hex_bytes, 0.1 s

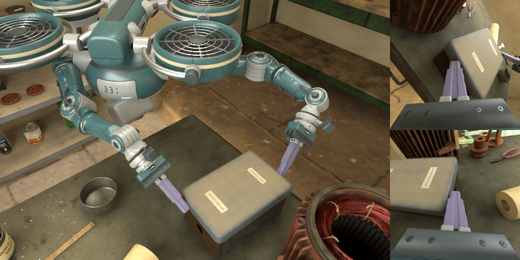R -26 658 425, 66 53 -54, -72 22 -66, 0. L 241 650 533, -47 57 -67, -76 -65 -3, 0. Camera 766, 0 68 73, 100 0 0

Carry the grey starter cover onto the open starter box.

7CC81581E800800800FFF7E17D7824800800800F56
